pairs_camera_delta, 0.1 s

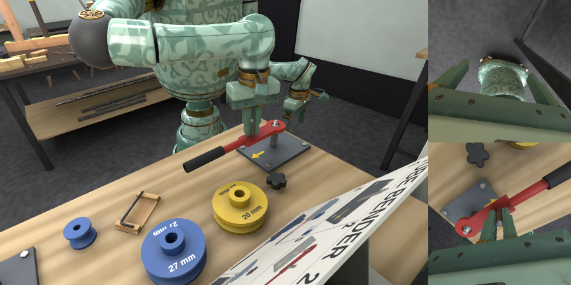R 92 -34 603, 6 82 57, -96 20 -19, 12. L 301 -63 924, 6 81 58, -68 45 -57, 110. Base. Camera 1252, -6 -82 -58

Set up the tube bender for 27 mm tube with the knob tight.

R: position x=+0 y=-3 z=-1 rotation rx=+0.1 ry=+0.2 rz=-0.2 grip=-12 | L: position x=+0 y=+0 z=+0 rotation rx=-0.1 ry=+0.0 rz=+0.0 | base forward=+0 left=+0 turn_left=+0.0
